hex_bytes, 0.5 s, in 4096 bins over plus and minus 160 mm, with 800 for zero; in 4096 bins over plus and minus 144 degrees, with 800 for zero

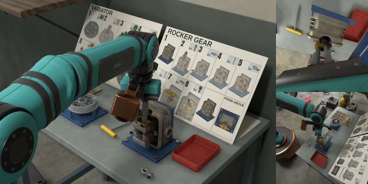R 9 621 950, 0 100 0, 97 -1 -23, 15. Camera 756, 0 49 87, 100 0 0

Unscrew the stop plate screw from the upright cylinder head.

8017FC8018057FC7A5FFF
